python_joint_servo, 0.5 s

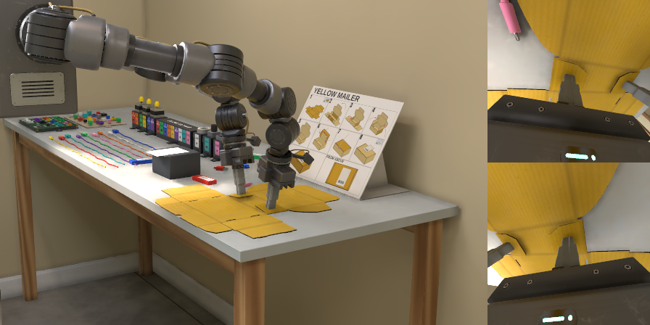R joints 79 9 -116 45 -54 23 -55, 636 -143 19, -4 24 -97, 16 -96 -24, 0. L joints 73 -1 -98 46 -61 1 -34, 612 10 20, 5 -24 -97, 16 -96 25, 0. Torso joints 844. Base. Camera -184 -1917 595, 37 90 -23, 92 -38 1
right.servo_j([1.385, 0.149, -2.031, 0.794, -0.944, 0.395, -0.957])
right.gripper.move(0.000)
left.servo_j([1.280, -0.012, -1.704, 0.805, -1.067, 0.014, -0.600])
left.gripper.move(0.000)
torso.move(0.844)
base.move(0.000, 0.000, 0.000)

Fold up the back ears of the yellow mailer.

right.servo_j([1.476, 0.219, -2.049, 0.919, -1.031, 0.316, -0.941])
left.servo_j([1.353, 0.074, -1.692, 0.990, -1.225, -0.055, -0.500])
